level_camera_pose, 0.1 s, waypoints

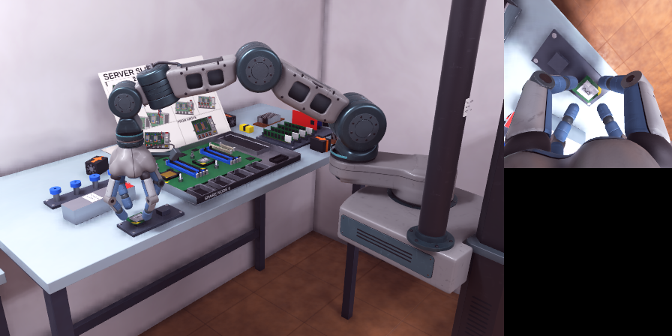R -270 534 1020, -1 100 0, -69 -1 -72, 54, tips 0 -36 157, 36 0 158, 0 37 158, -37 0 158. Base. Camera 584, 0 39 92, 100 0 0
R432633505499600500431499428054t500500500i500500500m500500500r500500500 B500500500

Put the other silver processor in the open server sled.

R432636505500600500431500427054
